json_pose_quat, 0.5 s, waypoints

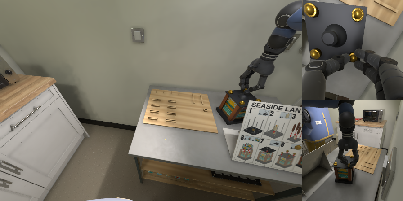R 850 -340 191, 0 0 -100, 88 47 0, 9, tips 0 -17 176, 15 14 178, -15 15 177. Base. Camera 135 20 611, 70 24 -68, 32 -95 -1
{"arm": {"position": [0.850, -0.340, 0.191], "rotation": [0.000, 0.515, 0.857, -0.001], "gripper": 0.009, "thumb": [0.000, -0.017, 0.176], "index": [0.015, 0.014, 0.178], "middle": [-0.015, 0.015, 0.177]}, "base": [0.000, 0.000, 0.000]}

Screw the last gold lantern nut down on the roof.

{"arm": {"position": [0.850, -0.338, 0.189], "rotation": [0.002, 0.748, 0.664, 0.000], "gripper": 0.000, "thumb": [0.000, -0.012, 0.175], "index": [0.015, 0.013, 0.177], "middle": [-0.015, 0.012, 0.177]}}
